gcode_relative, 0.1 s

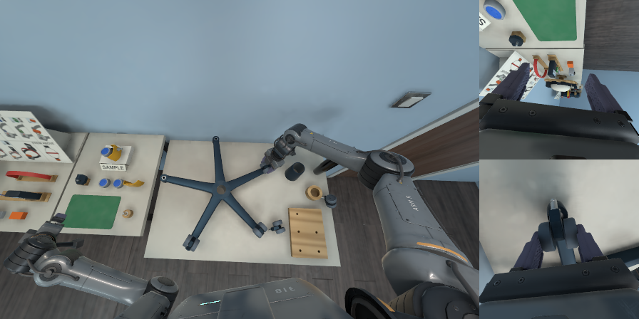R 471 -193 93, -7 24 -97, -95 -30 0, 55. L 286 691 267, 35 61 -71, -87 50 0, 94. Base. Head -8 69. Camera 215 -8 914, 36 -5 -93, -14 -99 0

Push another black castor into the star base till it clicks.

T1 G91 G1 X0.2 Y0.0 Z11.6 A0.0 B0.0 C0.0 S45.4
